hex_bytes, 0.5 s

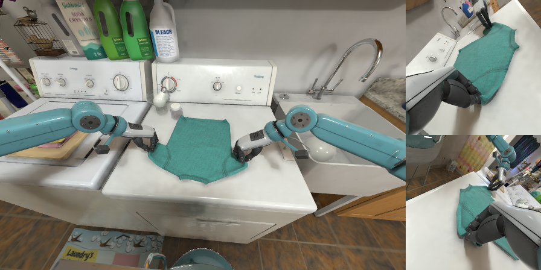R 147 418 281, -3 100 0, -99 -3 12, 0, tips 15 37 126, 22 49 125, 7 50 126. L -204 416 327, 0 100 1, -84 0 -54, 0, tips 13 -41 125, 22 -50 125, 6 -49 124. Base. Camera 1355, 0 72 70, 100 0 0

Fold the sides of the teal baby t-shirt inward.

7DF6B87E284980D802FFF8008008008008008008008008009327628117F280577FFFF800800800800800800800800800800800800
